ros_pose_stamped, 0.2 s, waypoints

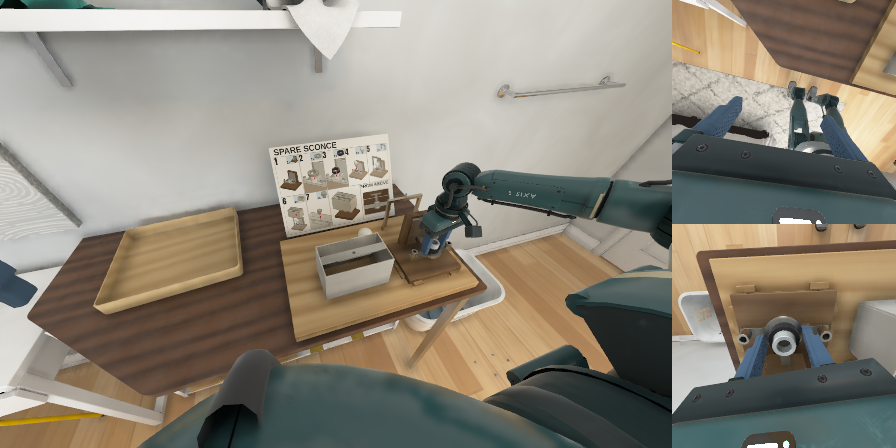R 421 -409 108, 0 0 -100, -17 99 0, 50. L 311 292 378, 0 0 -100, 0 -100 0, 110. Base. Camera 108 -26 572, 70 -23 -68, -31 -95 0
right_pose: {position: {x: 0.4209, y: -0.4093, z: 0.1079}, orientation: {x: 0.083, y: -0.997, z: 0.000, w: 0.001}}
right_gripper: {position: 0.0497}
left_pose: {position: {x: 0.3112, y: 0.2924, z: 0.3784}, orientation: {x: -1.000, y: 0.000, z: 0.000, w: 0.000}}
left_gripper: {position: 0.1100}
base: {forward: 0.0000, left: 0.0000, turn_left: 0.000}

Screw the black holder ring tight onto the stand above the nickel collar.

right_pose: {position: {x: 0.4209, y: -0.4091, z: 0.1082}, orientation: {x: 0.301, y: -0.954, z: 0.000, w: 0.001}}
left_pose: {position: {x: 0.3109, y: 0.2916, z: 0.3785}, orientation: {x: -1.000, y: 0.000, z: 0.000, w: 0.000}}
base: {forward: -0.0006, left: 0.0003, turn_left: 0.000}
